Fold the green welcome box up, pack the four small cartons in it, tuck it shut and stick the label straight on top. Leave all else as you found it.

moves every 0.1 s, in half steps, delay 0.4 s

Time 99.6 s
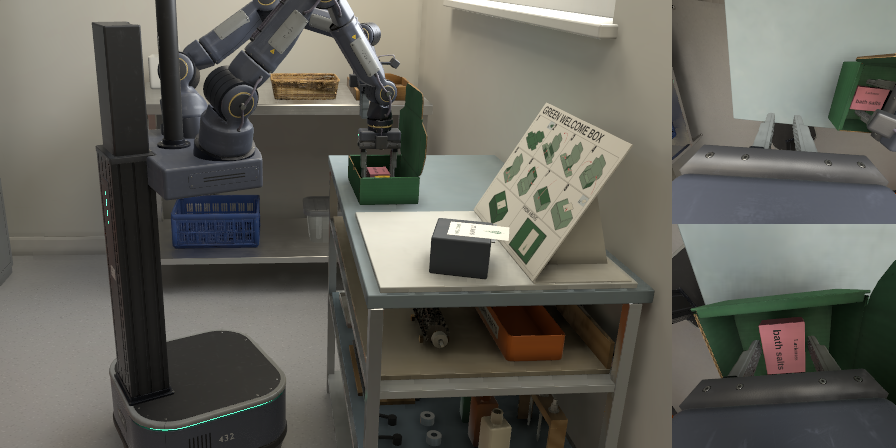C520 R528634717500600500600500509067e487511700 L520603767500600500510500400026e450526797

R427446461 L414498495
R441466469 L439498497
R466484484 L467500499
hold
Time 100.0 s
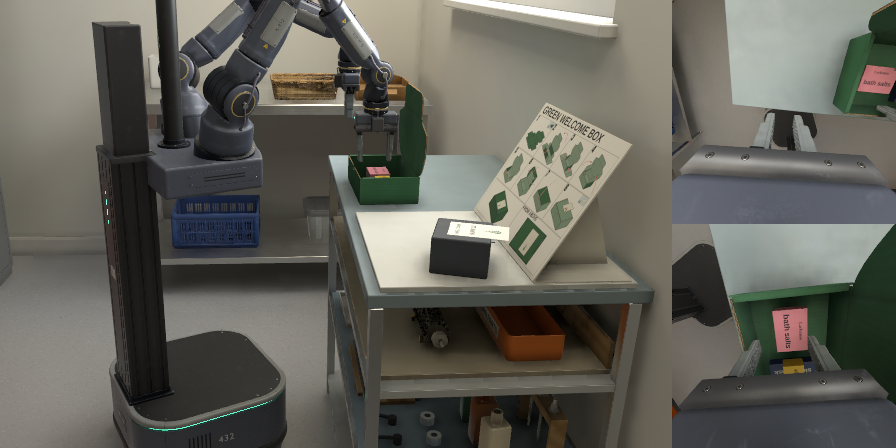C520 R523620714500600500600500509067e478503696 L506603766500600500510500400026e443519801

L497498500
R499498499 L497498500
hold
hold
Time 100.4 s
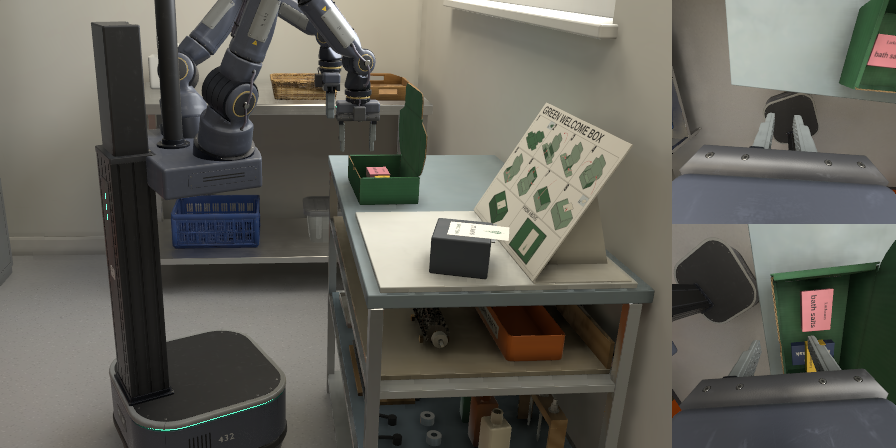C520 R513614709501600500600499509067e466497686 L495603765500600500510500400026e435512804

R497498500
hold
hold
R497498500 B500497499
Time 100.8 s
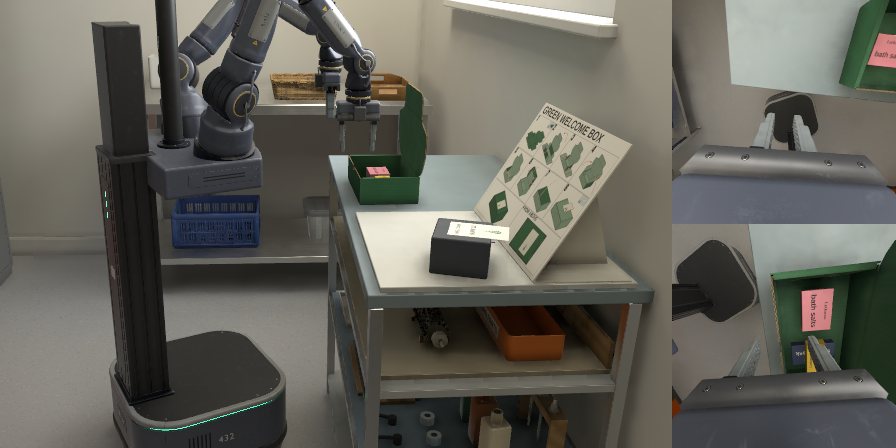C520 R513614709500600500600500509067e466497686 L495603765500600500510500400026e434512804

B500490497
B499479495
R500500494 B498467492
B498458489
B498450487
B497443486
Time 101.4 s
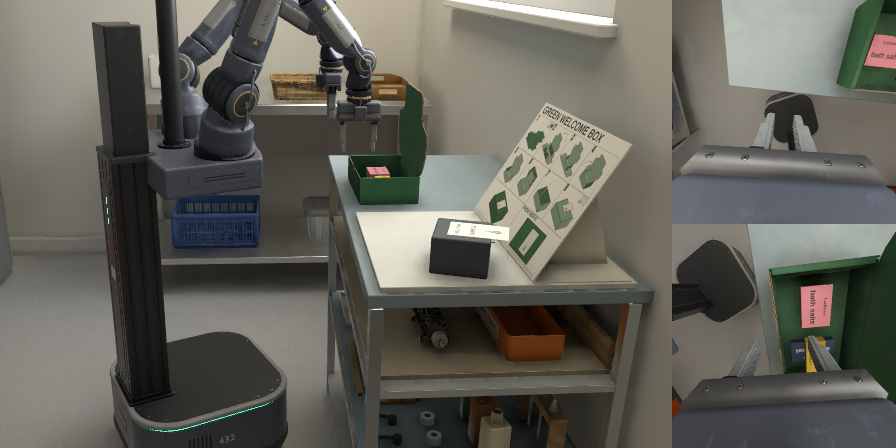C520 R514614706500600500600500508067e466497684 L496603763500600500509500400026e436512802

B497439485
B497436483
B497436483
B497437484
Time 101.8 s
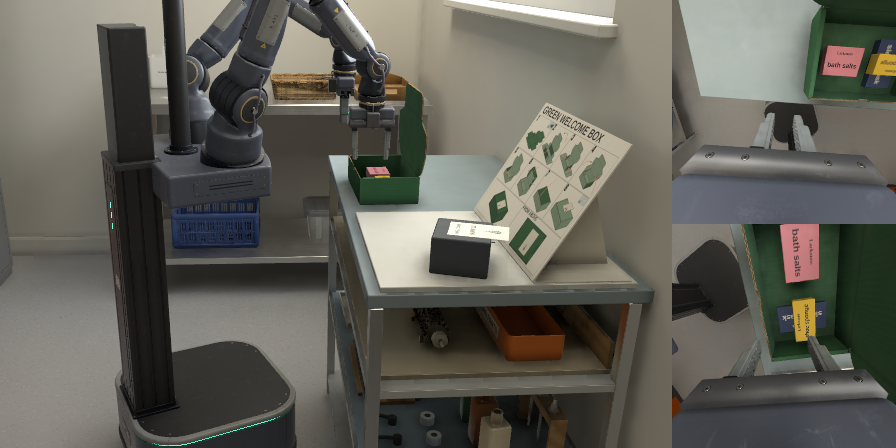C520 R522614683500600500600500505067e473497666 L506603741500600500506500400026e446512784

B497441485
B497444485
B497450487
B498459490
